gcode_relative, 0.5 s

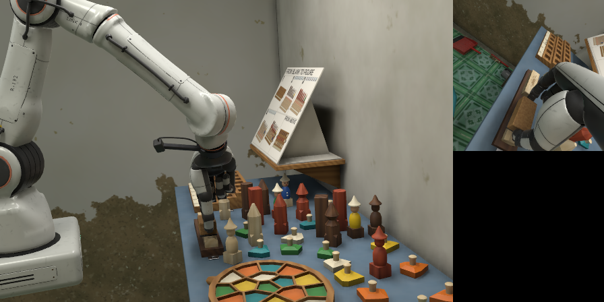R 480 -37 70, 1 -1 -100, 18 98 -1, 41, tips 22 24 176, 22 109 178, 9 64 89, -14 61 79, -31 60 72. Base. Camera 206 -1208 433, 27 95 -17, 96 -29 -8

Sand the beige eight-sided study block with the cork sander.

G91 G1 X0.6 Y-1.7 Z-0.2 A0.0 B0.0 C0.0 S25.5
